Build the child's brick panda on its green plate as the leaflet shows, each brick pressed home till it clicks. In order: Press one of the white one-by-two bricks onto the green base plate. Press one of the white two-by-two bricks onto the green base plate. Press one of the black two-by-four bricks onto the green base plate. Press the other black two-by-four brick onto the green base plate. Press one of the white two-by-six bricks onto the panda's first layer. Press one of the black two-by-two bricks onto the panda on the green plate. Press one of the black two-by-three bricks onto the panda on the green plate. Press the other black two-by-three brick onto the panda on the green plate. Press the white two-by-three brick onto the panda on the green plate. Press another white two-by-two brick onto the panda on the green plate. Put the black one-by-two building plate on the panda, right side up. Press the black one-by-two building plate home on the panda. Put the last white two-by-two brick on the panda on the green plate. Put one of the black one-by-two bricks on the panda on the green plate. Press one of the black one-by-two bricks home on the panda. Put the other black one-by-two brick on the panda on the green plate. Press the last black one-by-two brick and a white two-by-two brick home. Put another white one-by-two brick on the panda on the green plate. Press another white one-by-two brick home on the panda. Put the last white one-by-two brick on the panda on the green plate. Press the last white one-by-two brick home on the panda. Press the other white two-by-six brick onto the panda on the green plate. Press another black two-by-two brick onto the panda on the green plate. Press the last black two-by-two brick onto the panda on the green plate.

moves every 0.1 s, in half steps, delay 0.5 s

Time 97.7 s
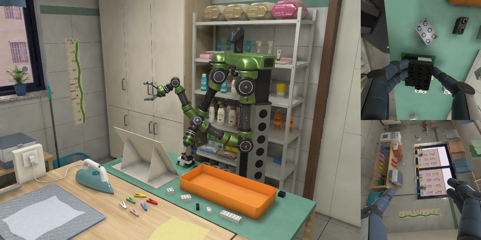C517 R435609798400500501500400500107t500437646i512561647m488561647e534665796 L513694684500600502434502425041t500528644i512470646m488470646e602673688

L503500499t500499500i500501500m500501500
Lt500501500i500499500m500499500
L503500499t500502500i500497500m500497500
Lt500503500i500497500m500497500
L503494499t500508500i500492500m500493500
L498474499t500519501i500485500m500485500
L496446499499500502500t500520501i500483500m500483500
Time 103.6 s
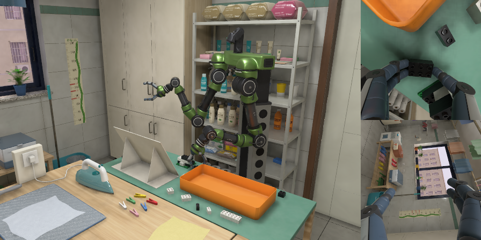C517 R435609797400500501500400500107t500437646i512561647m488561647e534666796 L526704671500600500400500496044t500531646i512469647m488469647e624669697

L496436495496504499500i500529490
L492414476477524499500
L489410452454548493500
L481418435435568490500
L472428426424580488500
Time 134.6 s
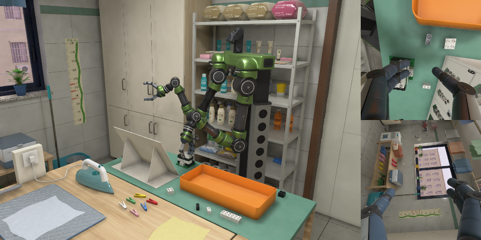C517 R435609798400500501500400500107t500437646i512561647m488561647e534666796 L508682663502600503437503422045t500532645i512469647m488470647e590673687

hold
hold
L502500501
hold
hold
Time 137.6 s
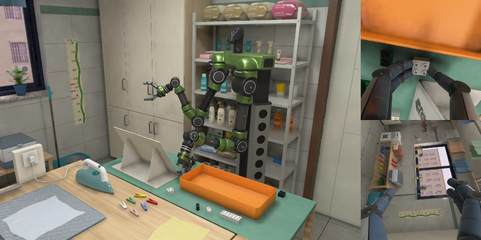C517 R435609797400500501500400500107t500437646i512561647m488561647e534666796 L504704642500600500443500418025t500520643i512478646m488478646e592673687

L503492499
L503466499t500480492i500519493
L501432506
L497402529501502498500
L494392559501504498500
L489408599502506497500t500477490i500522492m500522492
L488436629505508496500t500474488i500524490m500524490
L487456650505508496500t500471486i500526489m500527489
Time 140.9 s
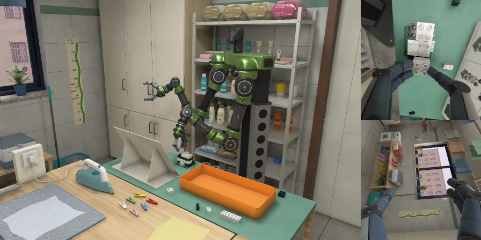C517 R435609798400500501500400500107t500437646i512561647m488561647e534666796 L498684694502600504435505424025t500521644i512478646m488478646e581672691

L503518499t500479492i500521492m500521492
L503522499t500476490i500523491m500523490
L503520499t500473488i500525490m500526489
L503516499t500471487i500526489m500527489
L503512499t500470485i500525490m500525490
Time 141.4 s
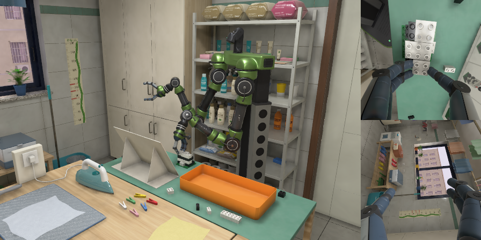C517 R435609798400500501500400500107t500437646i512561647m488561647e534666796 L498688694502600504435504424025t500521644i512478646m488478646e584672691

L503506499
hold
L503506499
hold
hold
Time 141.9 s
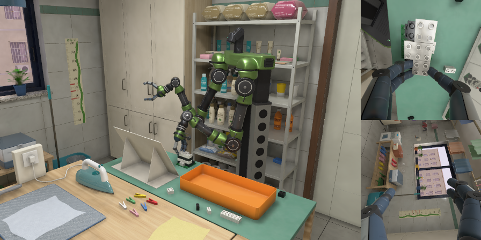C517 R435609798400500501500400500107t500437646i512561647m488561647e534665796 L498689694501600504435504424024t500520644i512479646m488479646e584672691

hold
L503502499t500477490i500520493m500520493
L503498499t500492497i500507498m500507498
Lt500501500i500499500m500499500
Lt500502500i500498500m500498500
L503498499t500503500i500497500m500497500
L503496499t500504500i500496500m500497500
L503484499t500506501i500496500m500495500
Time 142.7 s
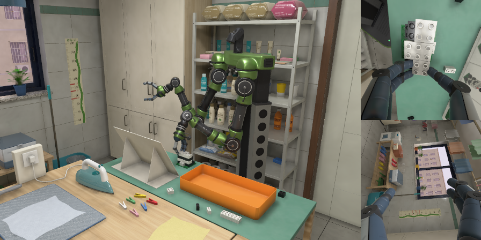C517 R435609798400500501500400500107t500437646i512561647m488561647e534666796 L498689694502600504435504424025t500520644i512478646m488478646e584672691

L502470501m500496500
L500450500i500498500
L500442500t500502501
L503456499
L503478499
hold
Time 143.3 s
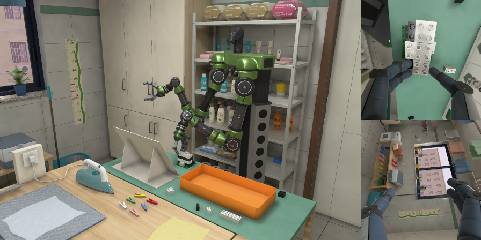C517 R435609798400500501500400500107t500437646i512561647m488561647e534666796 L499688694502600504435504424035t500526644i512473646m488474646e584672691

hold
hold
Lt500502501i500497501m500498501
Lt500513503i500486503m500487503
Lt500527503i500475503m500476503
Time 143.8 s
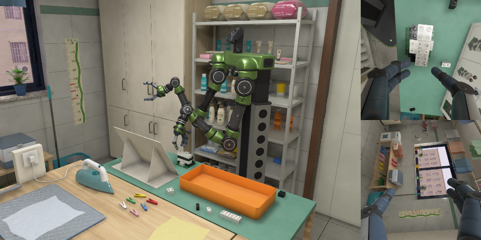C517 R435609798400500501500400500107t500437646i512561647m488561647e534666796 L498679694502600504435504424041t500530646i512472646m488471646e579671692

Lt500536500i500463500m500463500
Lt500532497i500466497m500466497
Lt500522497
Lt500511498
Lt500504499
hold
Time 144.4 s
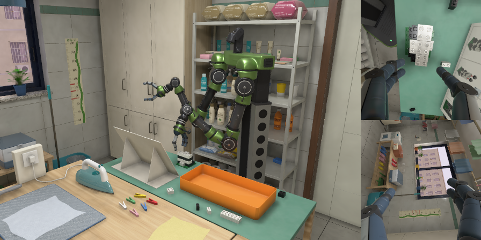C517 R435609798400500501500400500107t500437646i512561647m488561647e534666796 L498678694502600504435504424075t500547649i512455650m488455650e579671692

L492502509500506500500t500492500i500509500m500509500
L471506529500514500500t500488500i500512500m500512500
L447514554501526503500i500512500m500512500
L425518577501538503500t500490499i500511499m500511499
L410524591499546504500t500490500i500511500m500511500
L403524599499548504500t500489500i500512500m500512500
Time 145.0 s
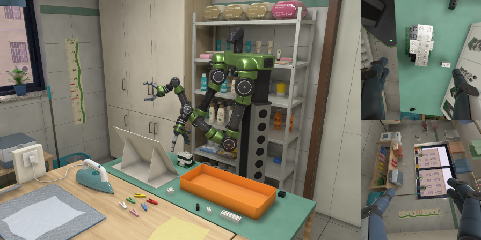C517 R435609798400500501500400500107t500437646i512561647m488561647e534666796 L498678694502600504435504424126t500575646i512426647m488427646e579671692

L399526601499550504500t500489500i500512500m500513499
L399526601499550504500t500489500i500512496m500512495
L399528601499552504500t500489495i500512491m500512490
L401528602501552503500t500489491i500513485m500513486
L400526604502552504500t500487484i500511487m500511488
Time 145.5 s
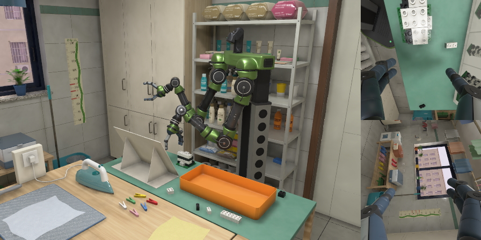C517 R435609798400500501500400500107t500437646i512561647m488561647e534666796 L484683708502600502418503443095t500557646i512446647m488446646e568668697

L400526604502550504500t500489487i500510492m500511493
L400528599501550506500t500489492i500510497m500510497
L405532595499548504500t500489497i500505499m500505499
L422540580501540503500t500494499i500505500m500505500
L447548554502528504500t500495500i500504500
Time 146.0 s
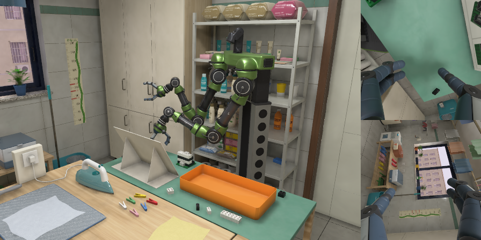C517 R435609798400500501500400500107t500437646i512561647m488561647e534666796 L461689730502600500402502479057t500540640i512466636m488467635e552660706

L472544527502516504500t500498499i500502500m500502500
L491526511t500493497i500505498m500505498
L499508502t500498499i500502499m500502499
Lt500495498i500504499m500504499
Lt500502502i500499501m500498501
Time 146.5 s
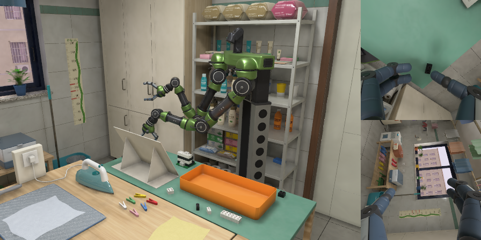C517 R435609798400500501500400500107t500437646i512561647m488561647e534666796 L441696750501600499401502511032t500525629i512476630m488476630e537647714

Lm500498501
hold
hold
hold
hold
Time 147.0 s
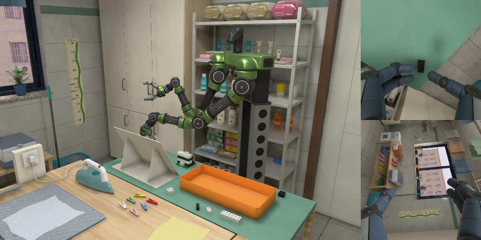C517 R435609798400500501500400500107t500437646i512561647m488561647e534666796 L437702753500600499402500518023t500520628i512480629m488481629e534644716

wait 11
L502516504
L501532506
L504540505
L503536502
hold
L504510498
hold
hold
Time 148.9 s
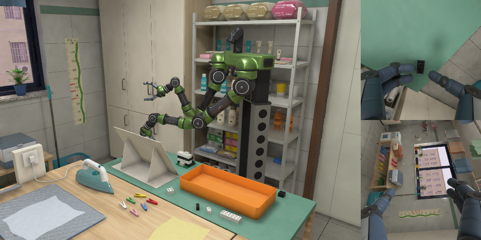C517 R435609798400500501500400500107t500437646i512561647m488561647e534666796 L437705754500600500402500518026t500522629i512479630m488479630e534643716

L501498498
hold
hold
Lt500496500i500504500m500504500
Lt500495500
